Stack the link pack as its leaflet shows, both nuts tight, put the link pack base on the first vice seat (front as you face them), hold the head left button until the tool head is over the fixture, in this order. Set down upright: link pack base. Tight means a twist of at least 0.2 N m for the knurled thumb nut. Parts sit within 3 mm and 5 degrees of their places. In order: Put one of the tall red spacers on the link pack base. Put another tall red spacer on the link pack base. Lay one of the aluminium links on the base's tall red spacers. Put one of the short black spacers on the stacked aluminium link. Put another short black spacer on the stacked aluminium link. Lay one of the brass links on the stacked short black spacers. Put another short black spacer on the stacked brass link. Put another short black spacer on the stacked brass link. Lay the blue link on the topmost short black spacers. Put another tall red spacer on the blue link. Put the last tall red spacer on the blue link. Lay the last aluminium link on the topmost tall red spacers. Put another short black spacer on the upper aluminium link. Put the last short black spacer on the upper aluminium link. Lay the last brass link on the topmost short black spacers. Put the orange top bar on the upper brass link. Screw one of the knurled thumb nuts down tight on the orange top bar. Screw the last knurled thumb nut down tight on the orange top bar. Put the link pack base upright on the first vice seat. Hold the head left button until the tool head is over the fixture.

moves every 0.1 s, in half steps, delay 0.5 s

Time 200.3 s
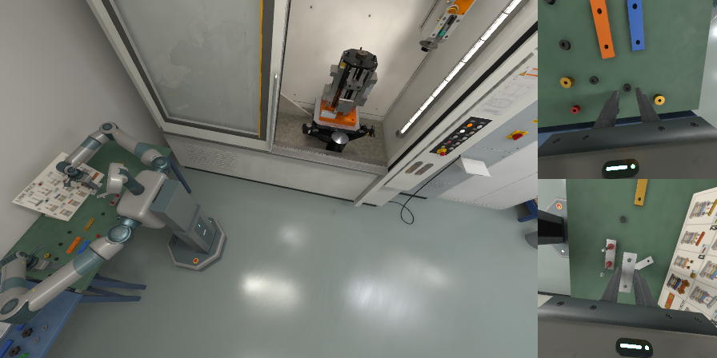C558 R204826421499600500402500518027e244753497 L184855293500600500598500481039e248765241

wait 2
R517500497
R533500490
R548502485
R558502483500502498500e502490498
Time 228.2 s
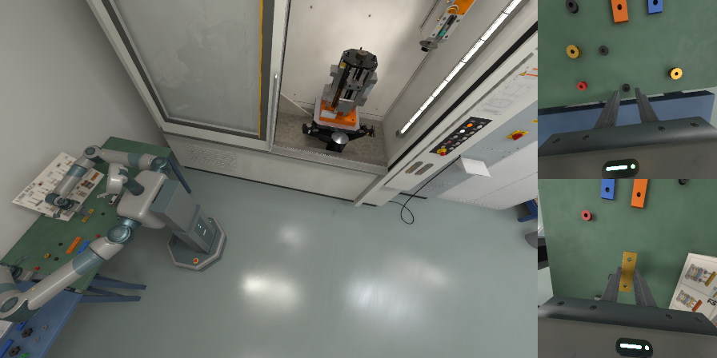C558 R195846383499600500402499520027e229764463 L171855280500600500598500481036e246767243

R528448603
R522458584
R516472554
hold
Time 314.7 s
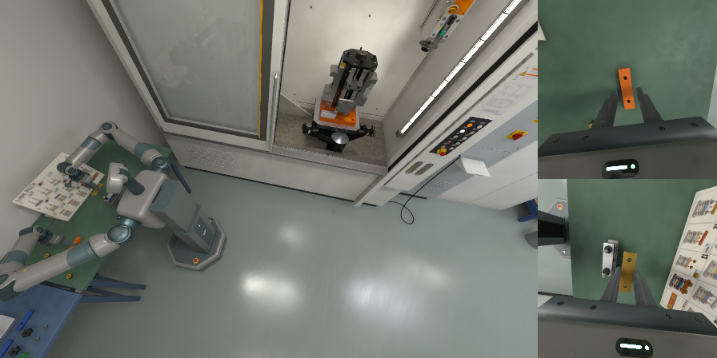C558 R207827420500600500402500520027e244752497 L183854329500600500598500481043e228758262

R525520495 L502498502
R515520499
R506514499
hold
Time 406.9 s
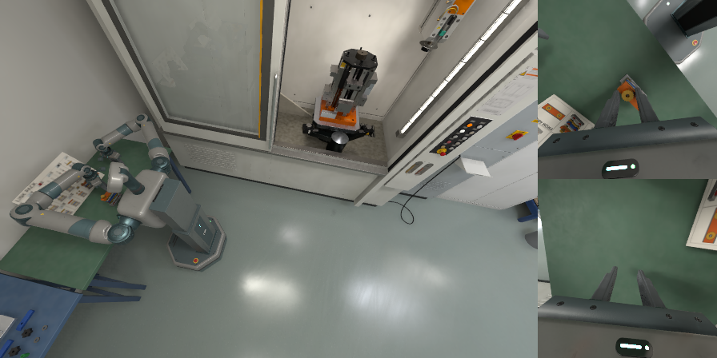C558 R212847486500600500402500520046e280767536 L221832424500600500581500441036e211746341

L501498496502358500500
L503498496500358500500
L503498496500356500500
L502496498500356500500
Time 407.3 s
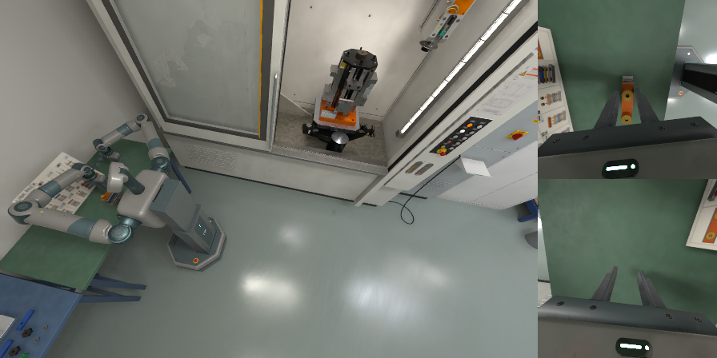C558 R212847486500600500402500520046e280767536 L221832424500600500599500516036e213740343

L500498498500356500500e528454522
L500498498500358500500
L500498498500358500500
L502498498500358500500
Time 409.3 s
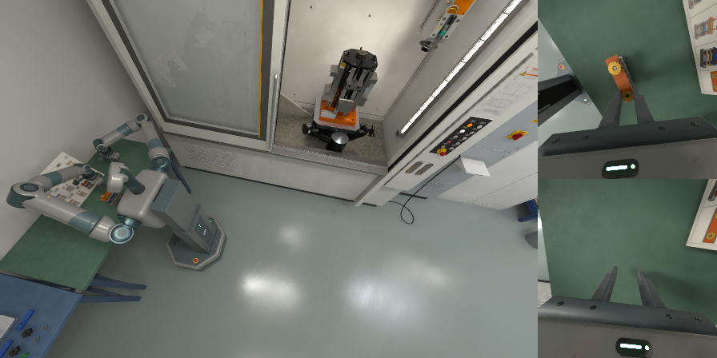C558 R212847486500600500402500520046e280767536 L220832424500600500411500547026e228717354

L502498498502634500500
L502498498502640500500
L502498498502642500500
L502498498500642500500e465554479
L502498498500642500500
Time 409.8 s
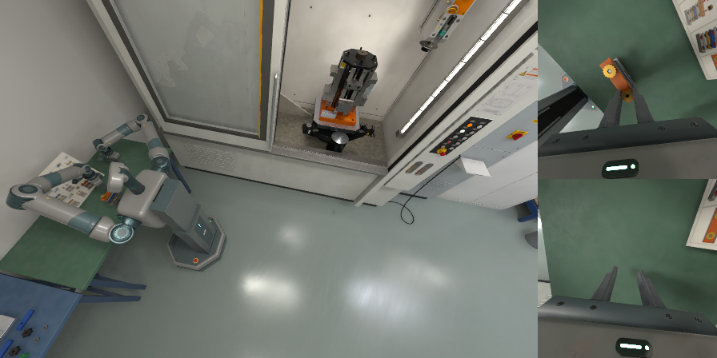C558 R212847486500600500402500520046e280767536 L220832424500600500433500575026e225721351

L502498498500642500500
L502498498500642500500e474548485
L503498496500644498500
L503498496500644500500
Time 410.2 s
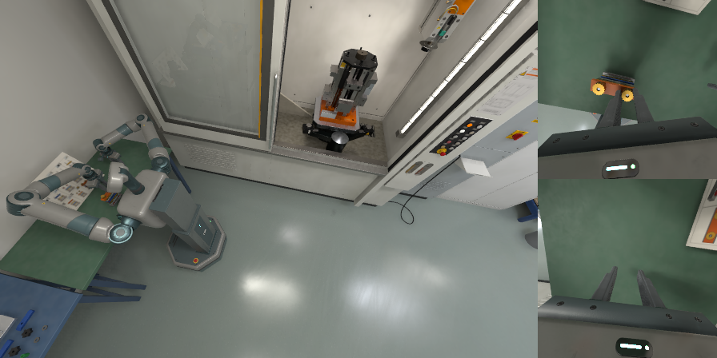C558 R212847486500600500402500520046e280767536 L220832424500600500504500600026e219729347

L503498496500644500500
L503498496500642500500e482544490
L503498496500642500500
L503498496500642500500
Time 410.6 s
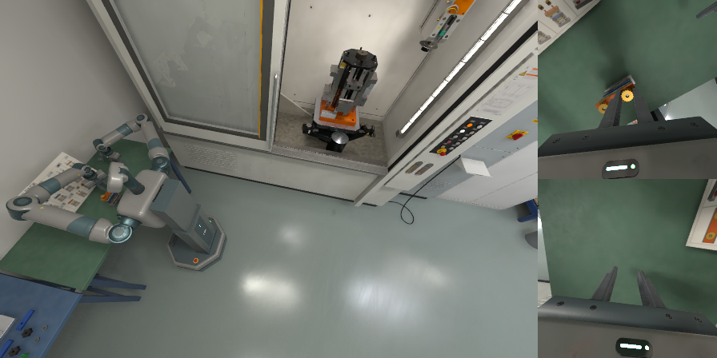C558 R212847486500600500402500520046e280767536 L220833424500600500573500568026e215736344

L502498498500644500500
L500498498500644500500e488536498
L500498498500644500500
L501498496500642500500
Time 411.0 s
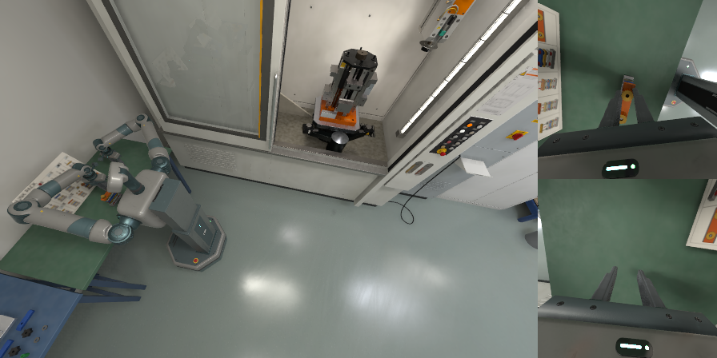C558 R212847486500600500402500520046e280767536 L221833424500600500600500496026e212743342

L501498496500642500500
L501498496500642500500e492530498
L501498496500644500500
L502498498500644502500
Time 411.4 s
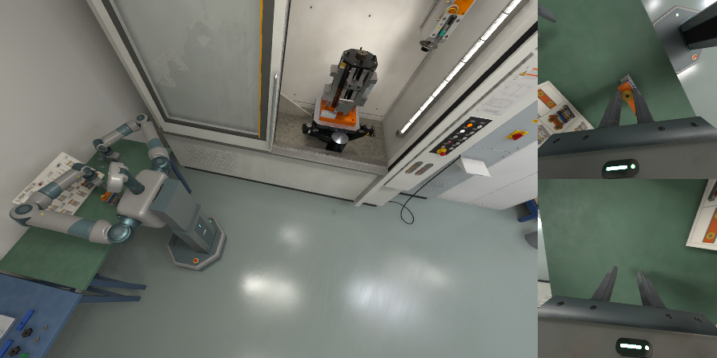C558 R212847486500600500402500520046e280767536 L221833424500600500568500426026e210748341

L502498498500644502500
L500498498500642500500
L500498498500642500500e496524501
L500498498500636500500
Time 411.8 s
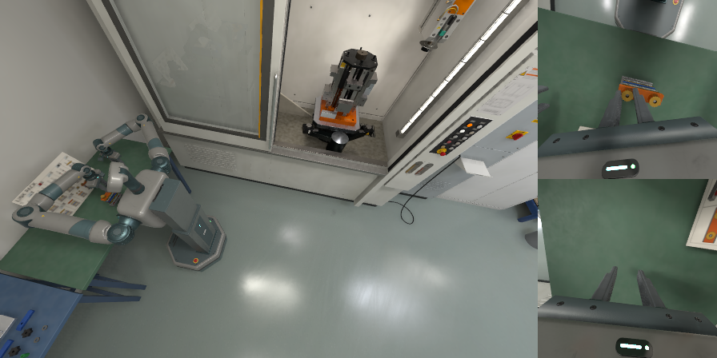C558 R212847486500600500402500520046e280767536 L221833424500600500496500400026e209753340

L502498498502600500500
L502498498502558500500
hold
hold
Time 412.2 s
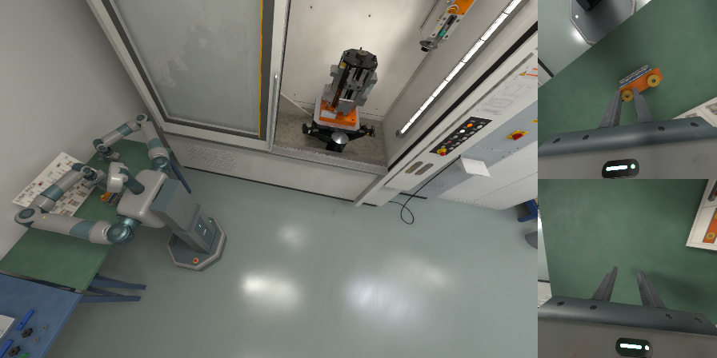C558 R212847486500600500402500520046e280767536 L221833424500600500427500432026e208758340

hold
hold
L502498498500500500510
hold
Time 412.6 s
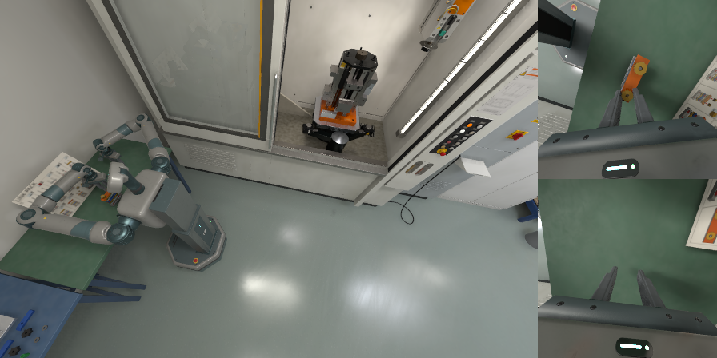C558 R212847486500600500402500520046e280767536 L221833424500600500405500469026e207759340

hold
hold
L501498496502494500500
L501498496502456500500
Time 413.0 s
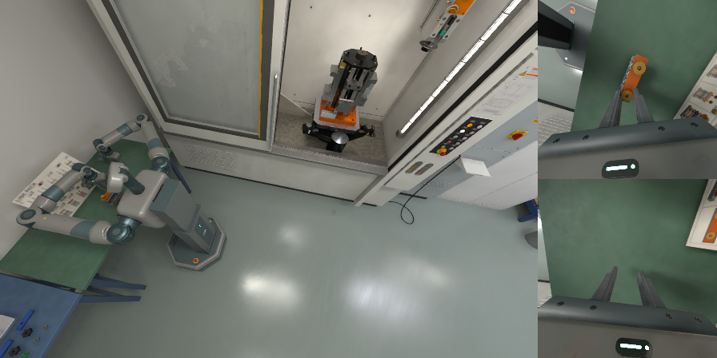C558 R212847486500600500402500520046e280767536 L221833424500600500405500470036e207759340

L501498496500414500500
L502498498500382500500e504482503
L502498498500366500500
L502498498500360500500
L503500496500358500500e505476503
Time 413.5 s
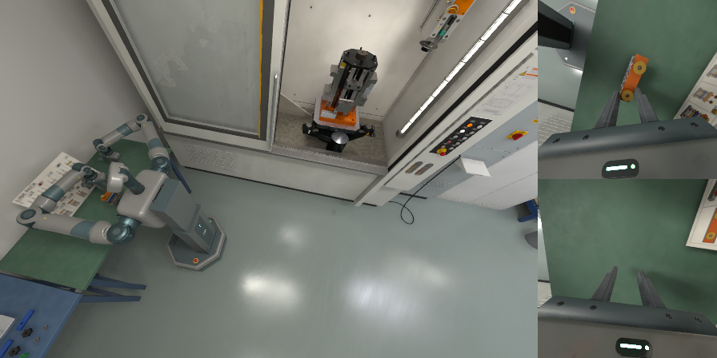C558 R212847486500600500402500520046e280767536 L221833424500600500405500468036e207759340

L501498496500358500500
L502498498500358500500
L502498498500356500500
L500498498500356500500e508472502
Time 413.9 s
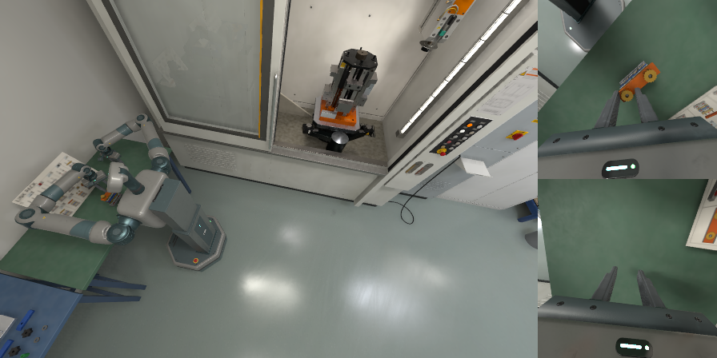C558 R212847486500600500402500520046e280767536 L221833424500600500441500419036e208756340

L500498498502356500500
L501498496502358500500
L503496496502358500500
L503498496500358500500e511470508
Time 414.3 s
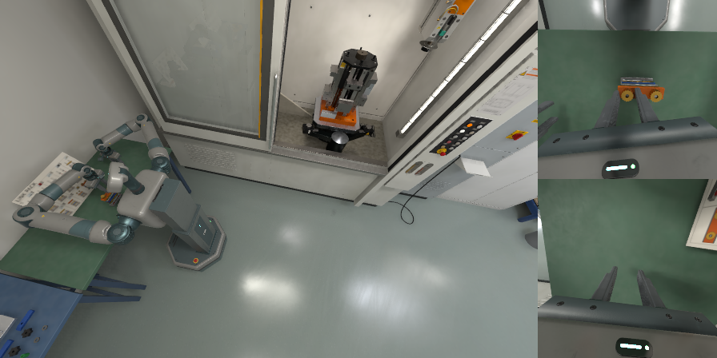C558 R212847486500600500402500520046e280767536 L221833424500600500515500401036e209752341

L502498498500356500500
L502498498500356500500
L502498498500356500500e515464509
L502498498502358500500
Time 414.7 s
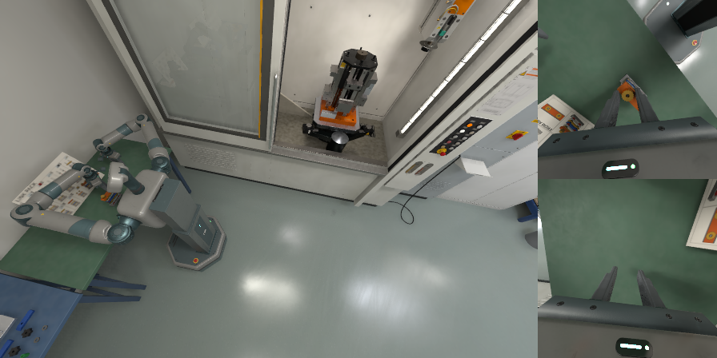C558 R212847486500600500402500520046e280767536 L220833424500600500581500441036e211747341

L501498496500358500500
L500498498500358500500e520460514
L500496498500356500500
L500498498500356500500
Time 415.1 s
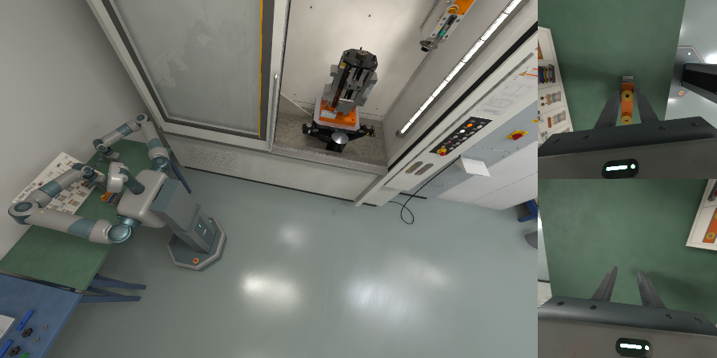C558 R212847486500600500402500520046e280767536 L221833424500600500599500516036e213741343

L502498498500356500500
L502498498502358500500
L503498496500358500500e532452525
L501498496500358500500
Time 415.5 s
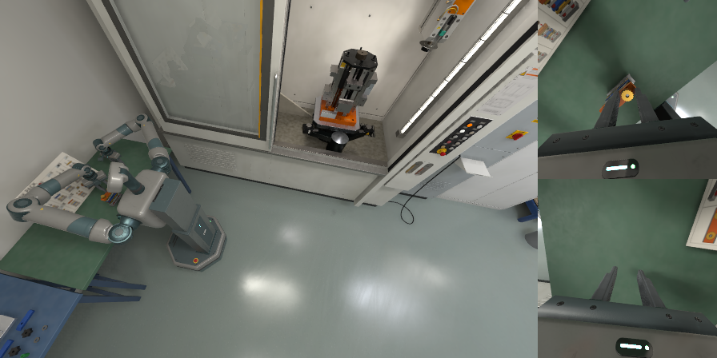C558 R212847486500600500402500520046e280767536 L220833424500600500559500581036e216734345

L503496496500358500500
L500496498500364500500
L500498498500400500500
L500498498500442500500
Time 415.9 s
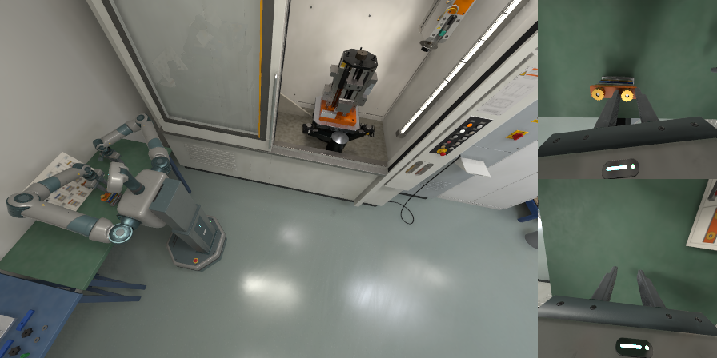C558 R212847486500600500402500520046e280767536 L220833424500600500484500599036e220727348

hold
hold
hold
hold
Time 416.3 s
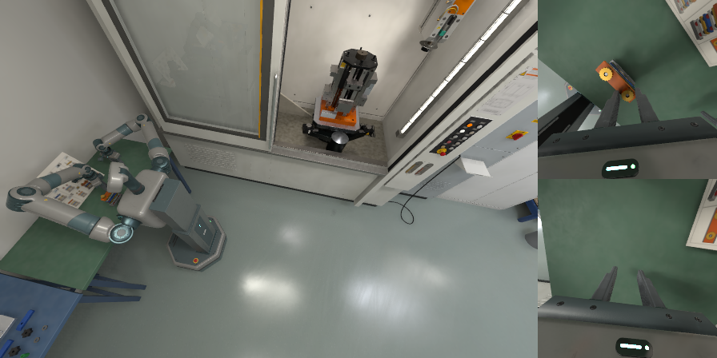C558 R212847486500600500402500520046e280767536 L221833424500600500420500561036e226719352

L503498496500500500478
hold
hold
hold
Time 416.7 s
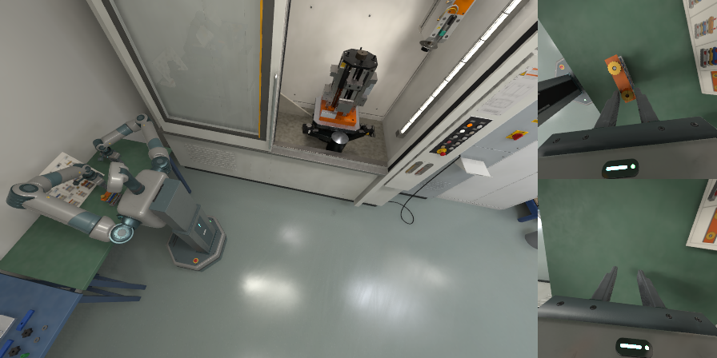C558 R212847486500600500402500520046e280767536 L220833424500600500411500546036e227718353

L501498496500508500500
L501498496500544500500
L503500496500586500500
L501500496500620500500
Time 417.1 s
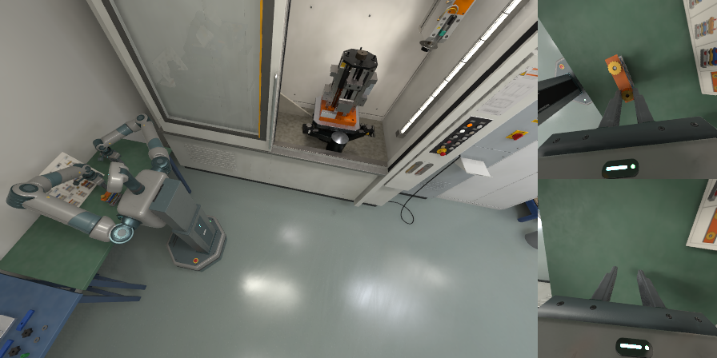C558 R212847486500600500402500520046e280767536 L221833424500600500411500546026e227718353

L501500496500636500500
L500500498500642500500
L500500498500644500500
L500502498502644500500
L500502498502644500500
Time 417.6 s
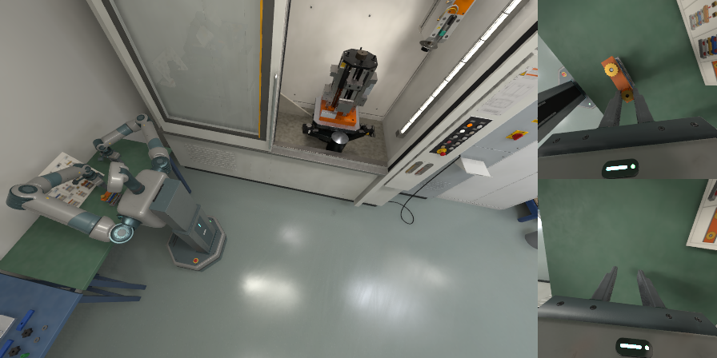C558 R212847486500600500402500520046e280767536 L221833424500600500427500568026e224722351

L500502498500644500500e473552484
L500502498500644500500
L502504498500644500500
L502504498500644500500
